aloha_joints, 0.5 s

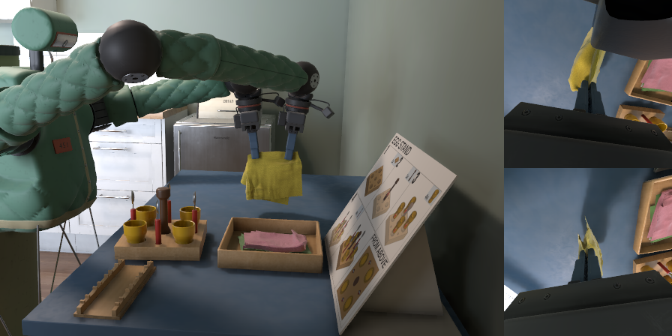R joints 115 20 -110 85 -60 87 49, 816 5 169, -14 -2 -99, 16 -99 0, 3. L joints 106 28 -92 106 96 -91 87, 726 -9 169, 14 3 -99, 16 -99 0, 3. Torso joints 461. Base. Camera 994 -1276 419, -21 95 -22, 98 22 2
[1.843, 0.494, -1.606, 1.857, 1.676, -1.587, 1.519, 0.03, 2.003, 0.356, -1.916, 1.484, -1.052, 1.522, 0.857, 0.02, 0.461, 0.000, 0.000, 0.000]

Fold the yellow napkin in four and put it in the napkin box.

[1.843, 0.494, -1.606, 1.857, 1.678, -1.588, 1.519, 0.00, 2.003, 0.356, -1.916, 1.484, -1.054, 1.520, 0.856, 0.00, 0.461, 0.000, 0.000, 0.001]
